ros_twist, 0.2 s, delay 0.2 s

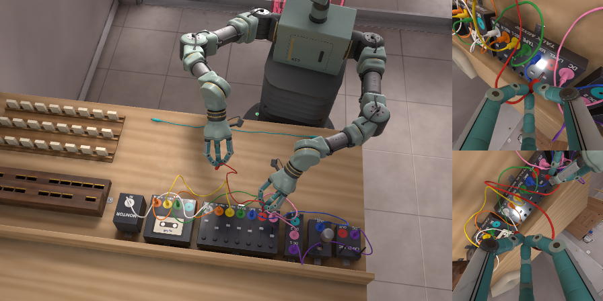R 702 -181 272, 57 23 -79, 73 32 61, 4, tips 0 -16 147, 5 -1 143, -9 1 144. L 746 -6 146, 56 -36 -75, -65 37 -67, 8, tips 0 19 146, 9 -1 143, -9 -2 143. Base. Camera 1333 17 1511, -48 -13 -87, -29 96 1

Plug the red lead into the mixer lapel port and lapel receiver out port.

right_twist: {linear: {x: 0.002, y: 0.002, z: 0.000}, angular: {x: 0.00, y: 0.00, z: 0.00}}
right_gripper: {position: 0.000}
right_thumb: {thumb_x: 0.000, thumb_y: 0.000, thumb_z: 0.000}
right_index: {index_x: 0.000, index_y: 0.000, index_z: 0.000}
right_middle: {middle_x: 0.000, middle_y: 0.000, middle_z: 0.000}
left_twist: {linear: {x: 0.000, y: 0.000, z: 0.000}, angular: {x: 0.00, y: 0.00, z: 0.00}}
left_gripper: {position: 0.000}
left_thumb: {thumb_x: 0.000, thumb_y: 0.000, thumb_z: 0.000}
left_index: {index_x: 0.000, index_y: 0.000, index_z: 0.000}
left_middle: {middle_x: 0.000, middle_y: 0.000, middle_z: 0.000}
cmd_vel: {linear: {x: 0.000, y: 0.000}, angular: {z: 0.00}}
